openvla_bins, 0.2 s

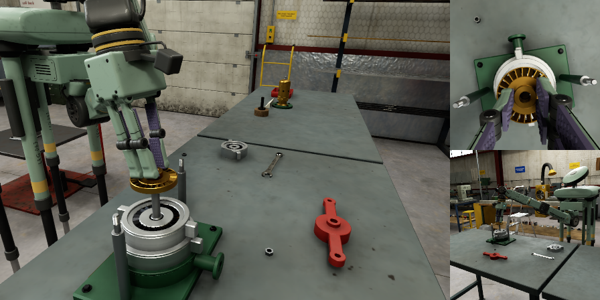R -105 16 409, 19 95 26, -47 31 -83, 24. Base. Camera 359, 4 -92 -38

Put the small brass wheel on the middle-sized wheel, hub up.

128 137 131 128 128 128 0 128 128 128
